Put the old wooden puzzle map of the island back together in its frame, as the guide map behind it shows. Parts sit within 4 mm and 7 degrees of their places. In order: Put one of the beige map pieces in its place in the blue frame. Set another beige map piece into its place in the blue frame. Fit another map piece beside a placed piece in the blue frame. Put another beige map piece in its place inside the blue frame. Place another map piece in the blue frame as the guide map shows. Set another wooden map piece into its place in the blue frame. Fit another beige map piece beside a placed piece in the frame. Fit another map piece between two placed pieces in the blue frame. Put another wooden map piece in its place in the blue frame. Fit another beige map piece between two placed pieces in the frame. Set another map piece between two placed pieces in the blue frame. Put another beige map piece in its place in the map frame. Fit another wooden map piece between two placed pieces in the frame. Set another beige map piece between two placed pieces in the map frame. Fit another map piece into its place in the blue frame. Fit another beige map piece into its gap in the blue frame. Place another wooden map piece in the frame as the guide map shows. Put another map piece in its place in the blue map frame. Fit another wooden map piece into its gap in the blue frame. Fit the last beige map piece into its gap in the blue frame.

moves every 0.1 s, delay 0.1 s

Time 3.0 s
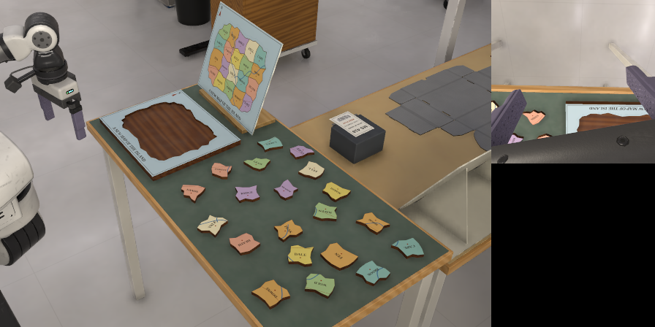C538 R395682514500600500424500565110e316653484

hold
B504498500
B514492500
B528485500
B540478500
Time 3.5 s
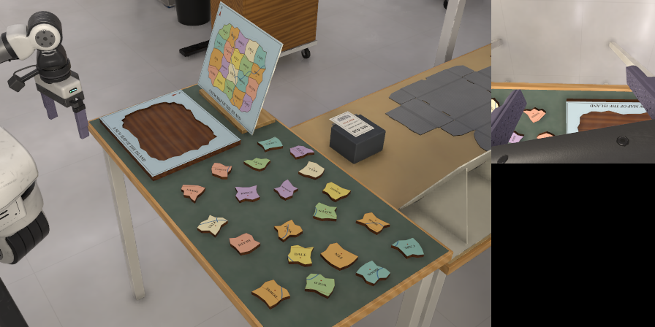C538 R398682516500600500424500565110e318653485

B548474501
B550472501
B547474501
B540479500
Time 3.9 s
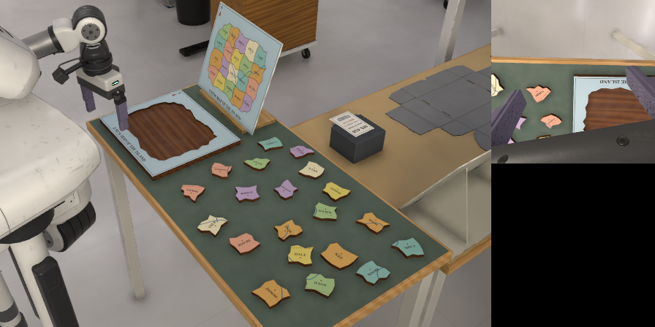C538 R420683524500600500424500565110e338653492

B528485500
B514492500
hold
hold
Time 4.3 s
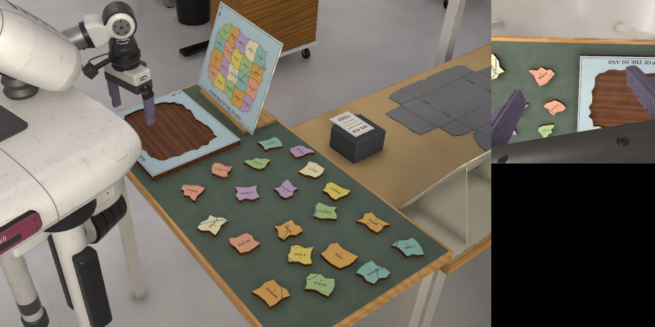C538 R431683528499600500424500565110e352653498

hold
hold
hold
hold
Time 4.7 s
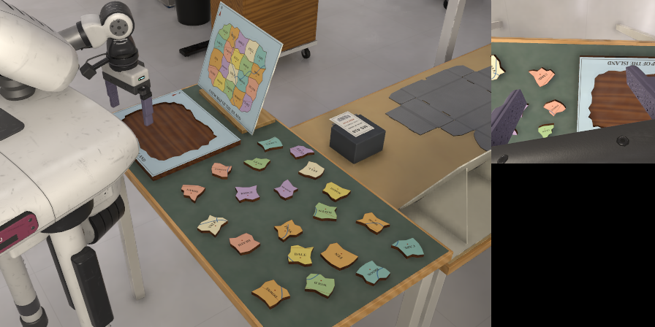C538 R431682528499600500424500565110e352653497

R502500499500500500460
R506501496500500500460
R514503490500501500460
R522507483500502500500
R532515476500503500500
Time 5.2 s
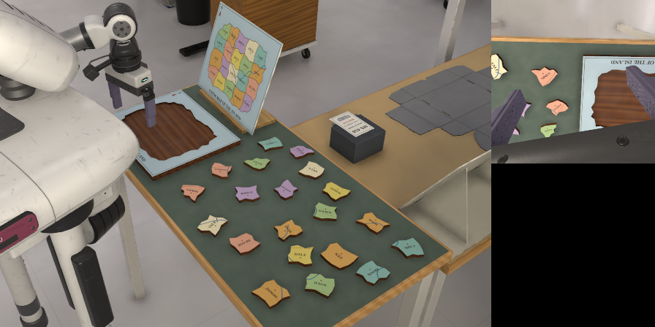C538 R433683526499600500424500565110e353652499

R539524472500503500462e521500527
R542532470500503500500e525504533
R541538470499503499500e529501531
R540541471499503499500e534507536
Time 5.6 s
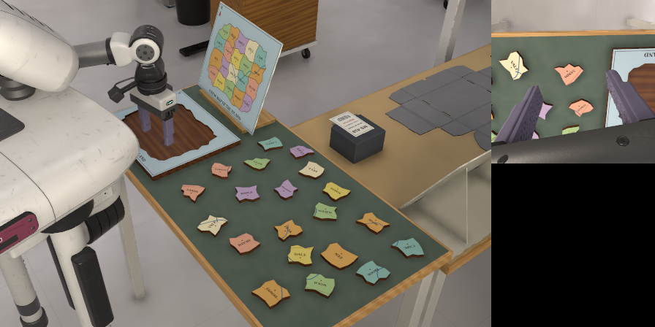C538 R449692515499600500427499569070e362652509

R539543472500503499500e540511539
R538545472500503499500e547520542
R538545472500503499500e552519539
R539544472
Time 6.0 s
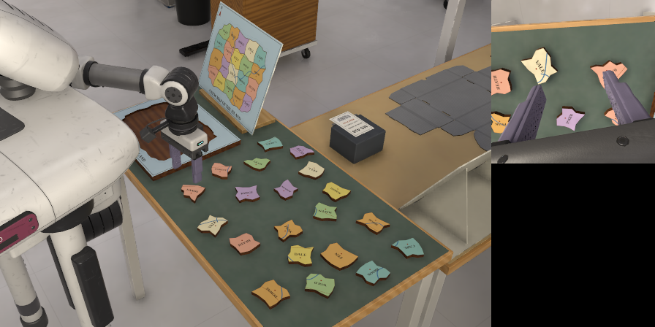C538 R465711503499600500430500572060e379656525

R540541471500503500500
R542534470500503500500
R544526469500503499500
R541517472500503499500
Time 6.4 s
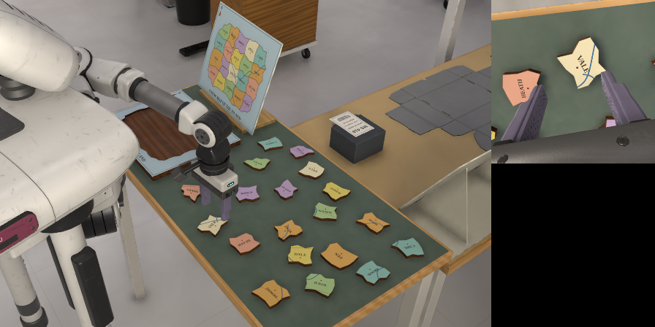C538 R483728490499600500433499575060e406658536

R534511476500503499500
R523509484
R514508491
R506507497
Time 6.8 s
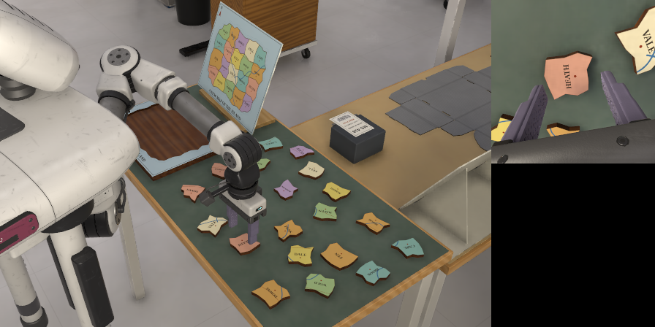C538 R497734480500600500436499577060e430658537

R502504499
R500502500
hold
hold
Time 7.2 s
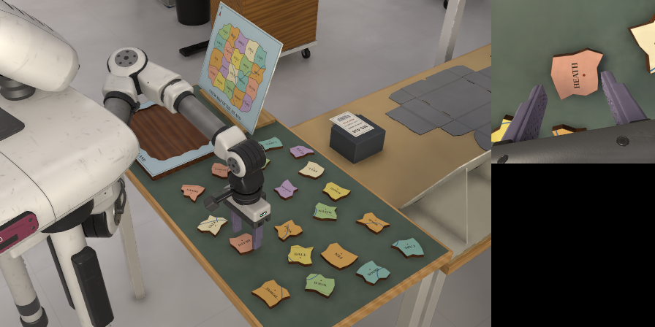C538 R498736479500600500436500577060e432659537

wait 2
R500501501
R501501502
R501502502
R501502502
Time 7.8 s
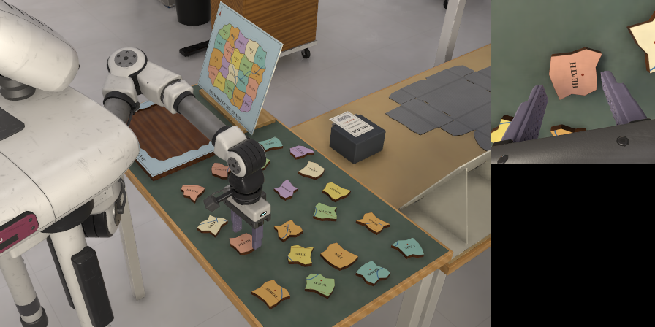C538 R499736480500600500436500577060e432659537

R501503502
R501503502
R500504500
R500505500
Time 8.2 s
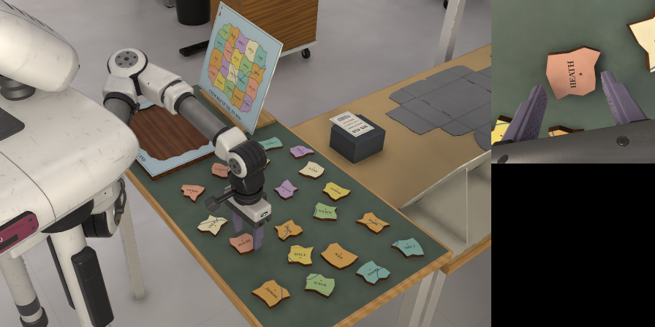C538 R499738480500600500436500577060e432660537

R500505500
R500504500
R500504500
R500504500
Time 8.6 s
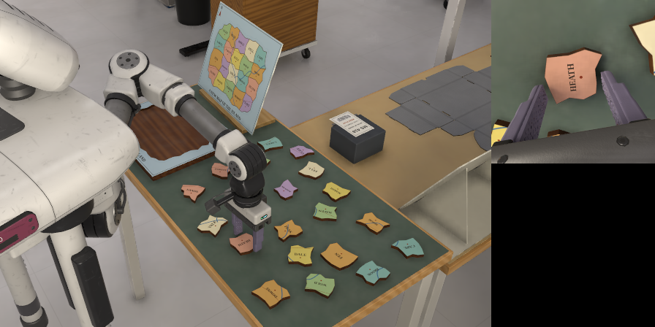C538 R499740480500600500436500577060e433661538

R500504500
R500504500
hold
hold
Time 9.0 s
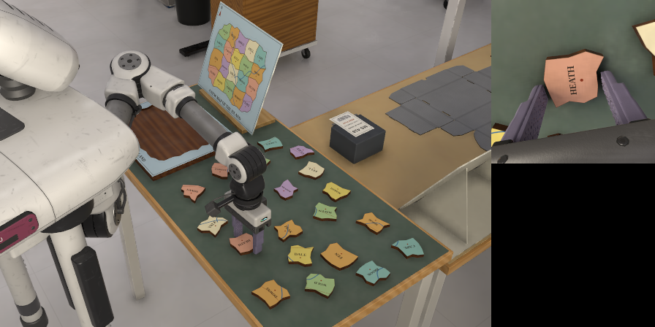C538 R499741480500600500436500577060e433662538

R500500500500500500483
hold
hold
hold
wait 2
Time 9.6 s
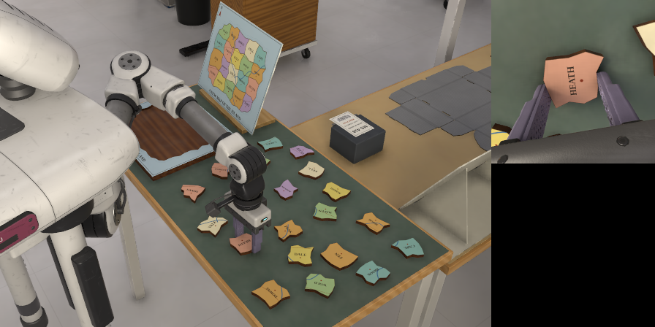C538 R499741480500600500436500577051e433662538

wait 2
R500496500500500500490
R499490500
R498484502500499500500
R497480506500497500500
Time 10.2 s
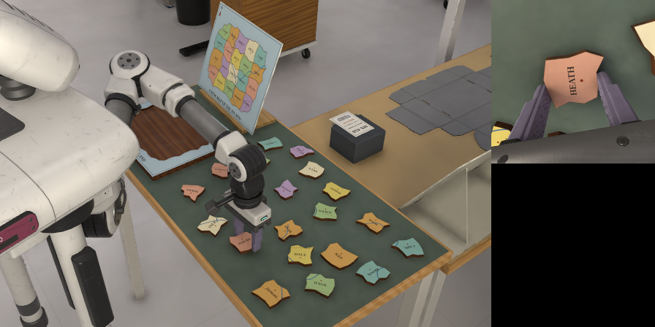C538 R499740480500600500436500577051e432661538

R493479515500492500500e477495500
R486479525500487500500e464508504
R480484537500481500500e452511503
R475490547500476500500
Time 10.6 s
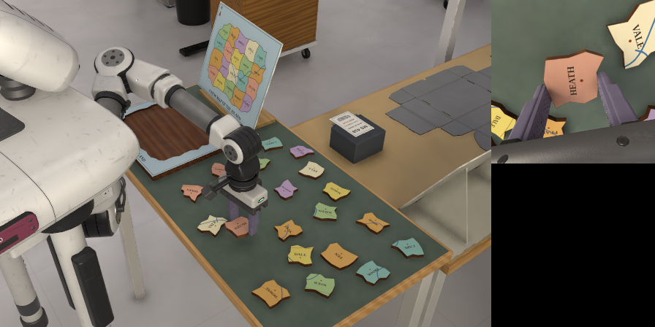C538 R495731486500600500428500569051e423660538

R471495553500473500500
R470498555500472501500
R470500556500471501500
R470500556500471500500
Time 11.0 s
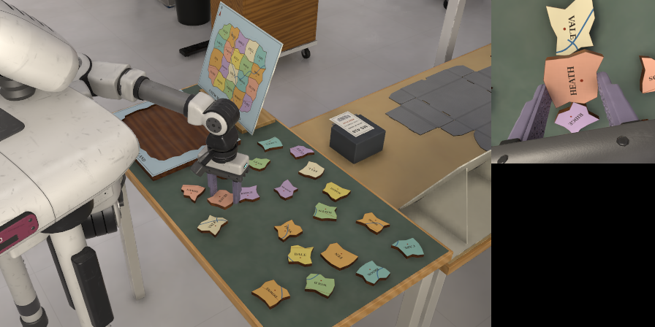C538 R484728508500600500407500538051e398662535

R469499556501471500500
R469499556501471500500
R470500557500471500500
R470500557500471500500
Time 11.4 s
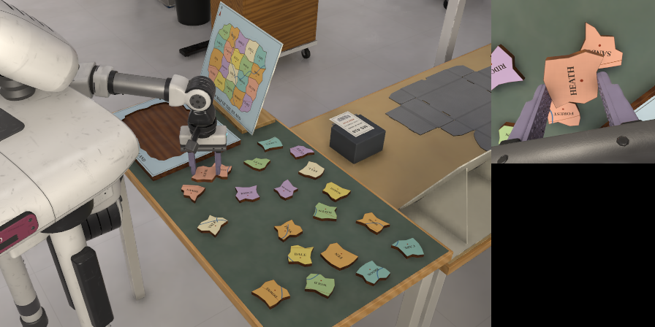C538 R471728532500600500400500495051e381663528

R470499556501471501500
R470499554501472501500
R473499549500475500500
R477500542500479500500
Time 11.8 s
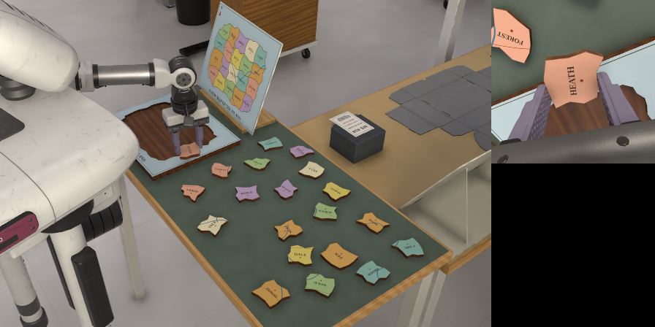C538 R458727555500600500411500454051e374663524

R484501530501485500500
R491503519501490500500
R496506509
R499509503
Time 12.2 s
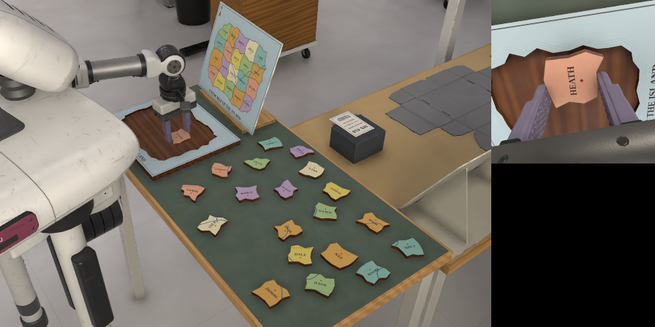C538 R450728569500600500425500434051e373664524

R500510500500500500500
R500509500
R500508500
R500506500
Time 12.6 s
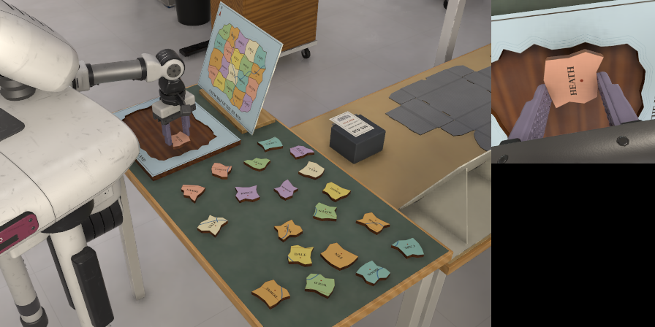C538 R450732570500600500426500433051e372666524

hold
hold
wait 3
R500501500
R498503499500499501500
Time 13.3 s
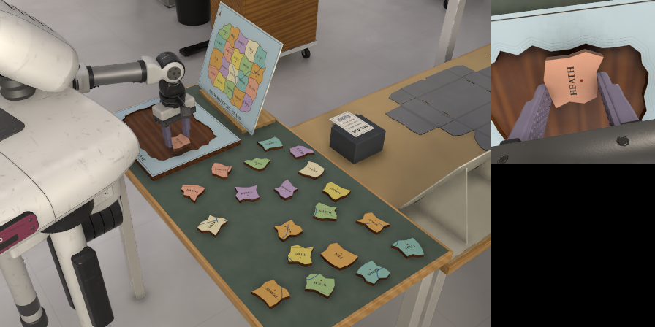C538 R450733570500600500426500433051e372667525

R498505499
R499506500
R500506500
R500506500
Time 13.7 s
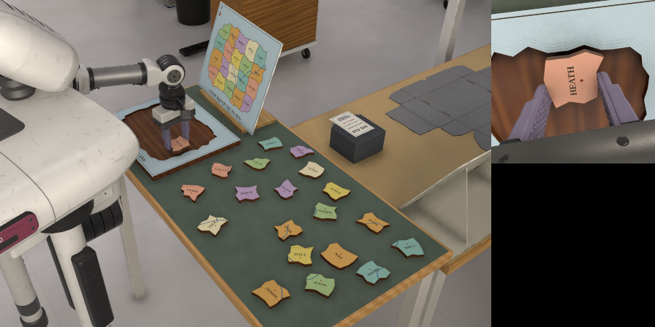C538 R449736570500600500426500433051e372667525

R500505500
R500505500
R500505500
R500504500
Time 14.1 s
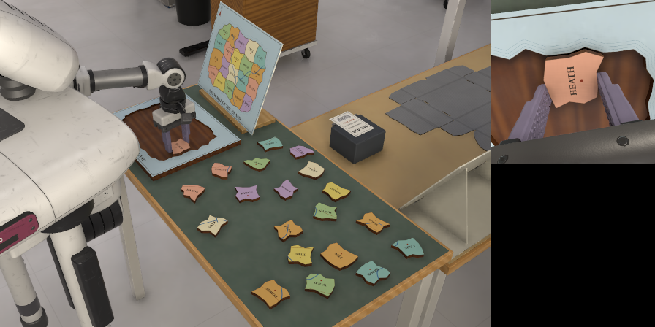C538 R449738570500600500426500433051e372668525

R500503500
R500502500
hold
hold
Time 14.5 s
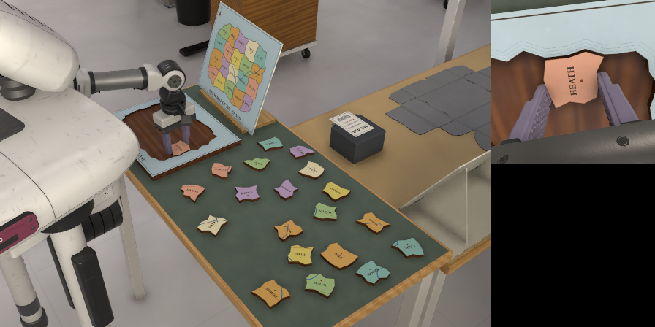C538 R449739570500600500426500433051e372669525

R500500500500500500510
R500500500500500500507
hold
hold
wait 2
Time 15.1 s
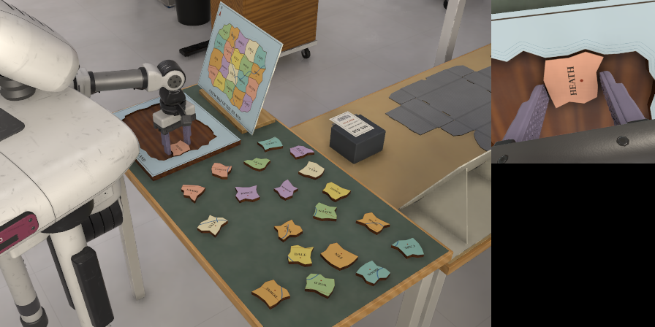C538 R449739570500600500426500433058e372669525

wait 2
R500496500
R501492499
R502487498
R505484496
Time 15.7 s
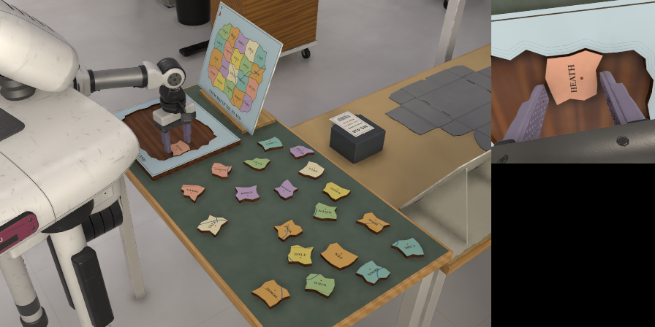C538 R449737569500600500426500433058e372668525

R514483491500502500500
R525485484500503500515
R537490476500504500500
R546495470500505500500
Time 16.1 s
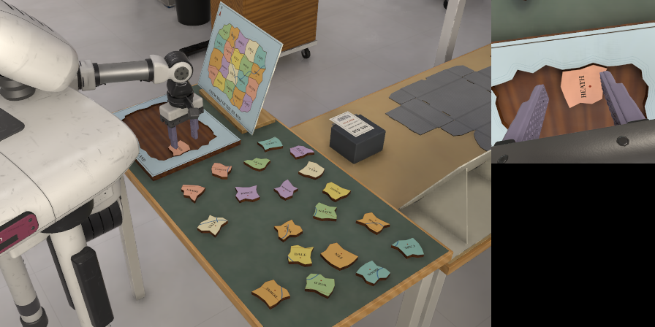C538 R457730564500600500424500435058e375664526

R552499466500506500500
R554500464500506500500
R554499464500506500500
R554499464500506499500
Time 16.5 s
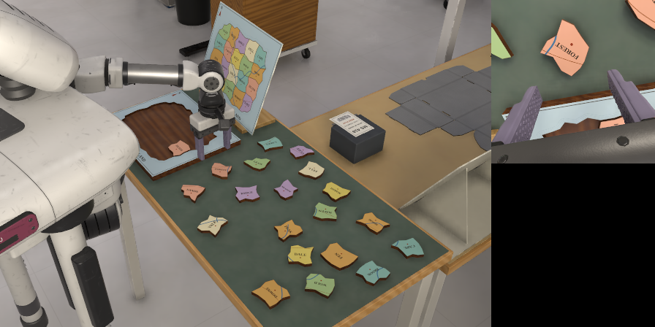C538 R479729550499600500419500441073e389662532

R554500464500506499500
R554500464500506500500
R554499465500506500500
R554499464499506500500e556497503
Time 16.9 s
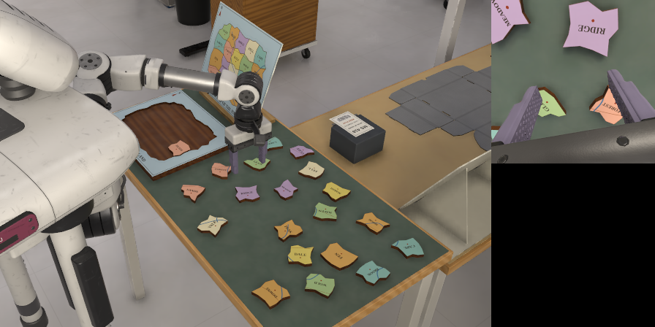C538 R502729535499600501414500449073e410661538

R554499464499506499500
R554499465500507499500
R554500465500506499500
R555500464500506499500
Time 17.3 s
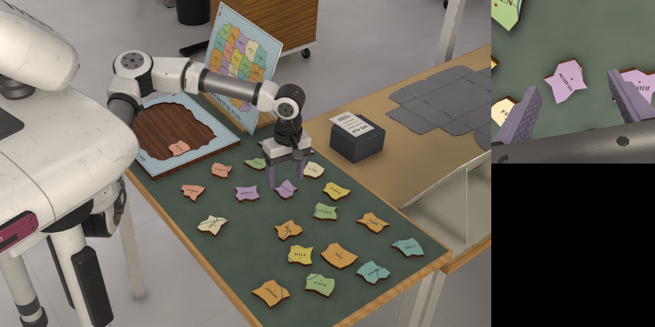C538 R525729520499600500410500457073e435661538

R554499464500506500500
R554499465501506500500
R554499465500506499500
R554499464500507499500
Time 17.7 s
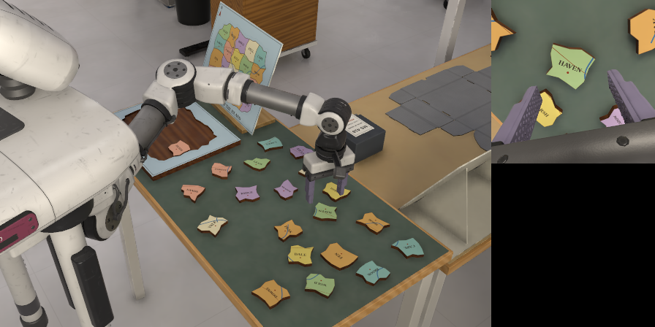C538 R548729504499600501406499465073e460663530

R554500464500507499500
R555500465500506499500
R554501466500506499500
R551503467500506499500
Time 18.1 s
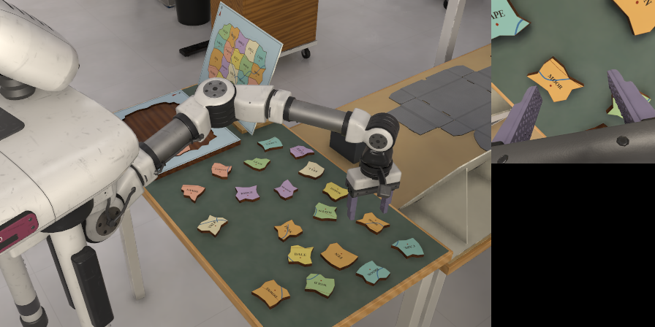C538 R572729489499600500403499474073e483667516

R544506471501505499500
R535509478501504499500
R524510486
R514510493500501499500
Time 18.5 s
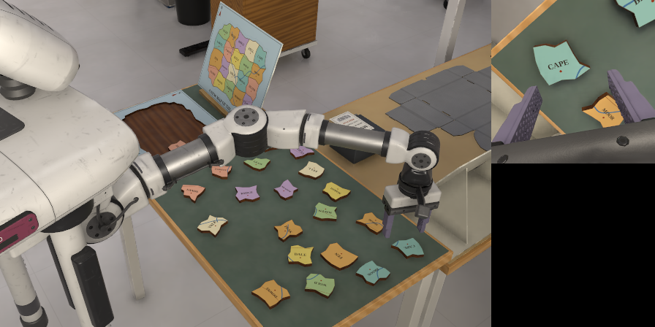C538 R589732478499600500402500481073e500673496

R506508498500501499500
R502505500
R500503501
hold
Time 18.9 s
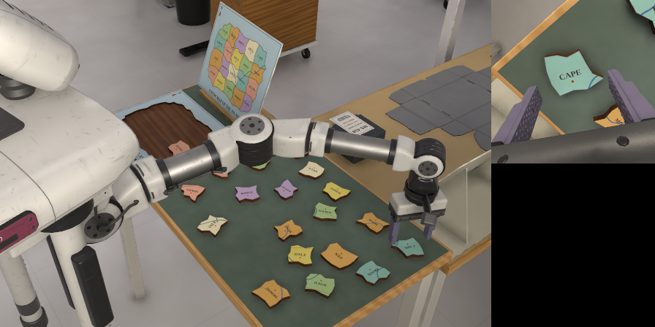C538 R591735476500600500402500482073e502675492

hold
R500500500
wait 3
R499501501
R498502501500499501500
R498503502
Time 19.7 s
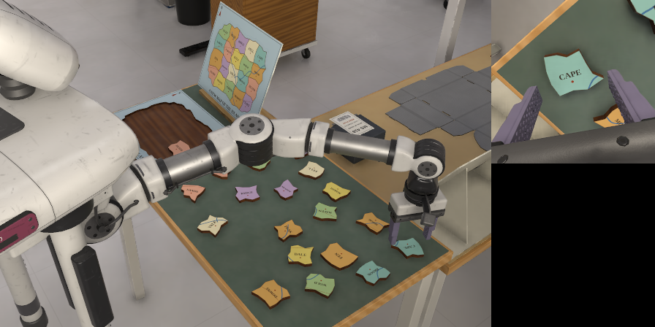C538 R591735477500600500402500482073e502675492

R499503501
R499504501
R500505500
R500505500
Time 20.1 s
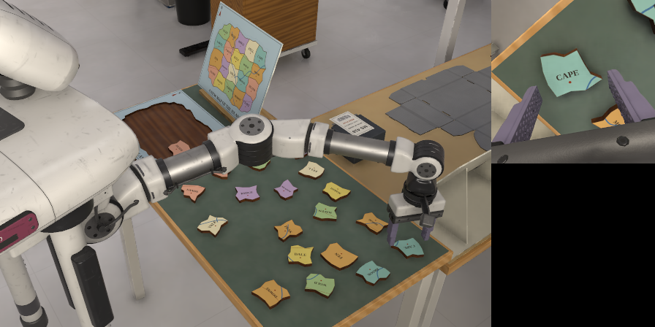C538 R590736477499600500402500481073e502676493

R500504500
R500504500
R500505500
R500505500
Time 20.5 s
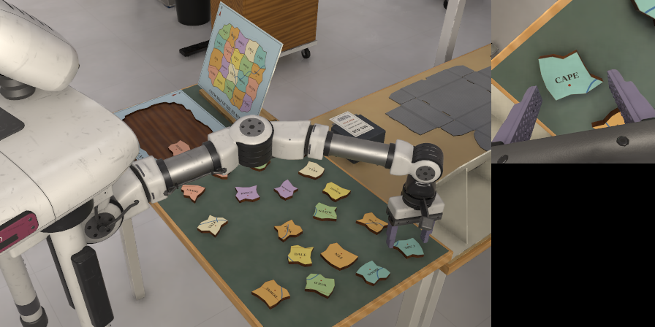C538 R590738477499600500402500481073e502677493

R500505500
R500505500
R500505500
R500504500
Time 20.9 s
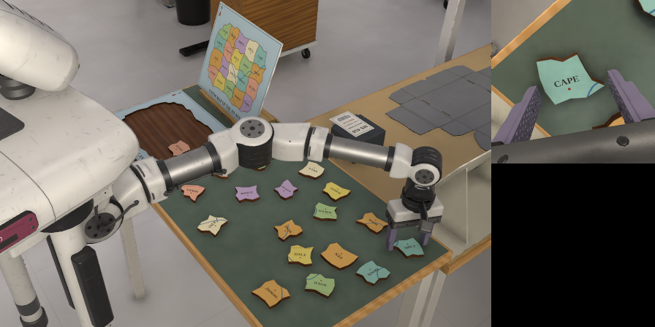C538 R590740477499600501402500481073e502678493

hold
hold
R500500500500500500482
hold
hold
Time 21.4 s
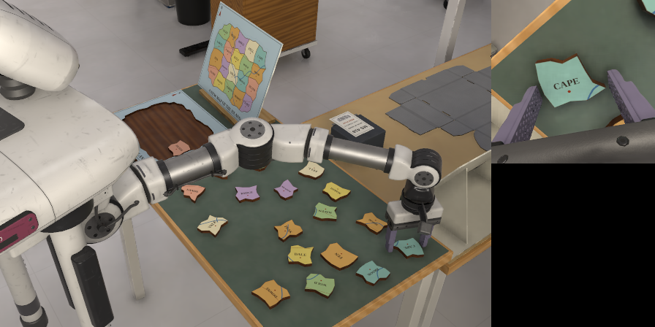C538 R590741477499600500402500481073e502678493

hold
hold
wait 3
R500496500
R500491500
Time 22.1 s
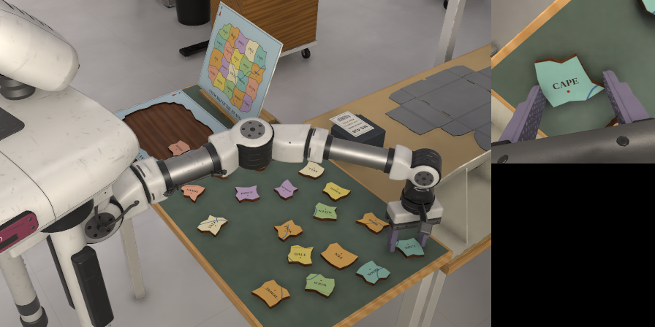C538 R590741477499600500402500481064e502678493

R498484501500499500500
R495479504500498500500
R487477512500494500500
R477479519500490500500
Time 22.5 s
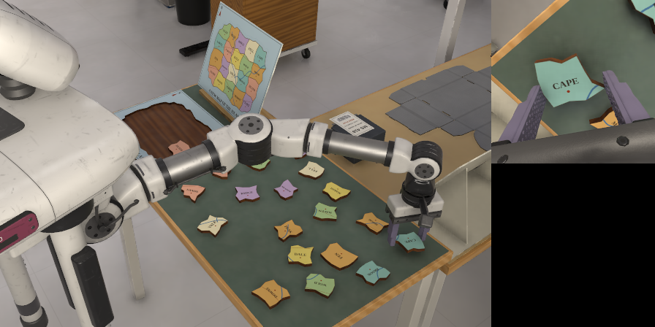C538 R589735478500600501402500480064e501675494

R466484529500485500500
R458489535499481500500
R453495540499479501500
R450499542499478501500
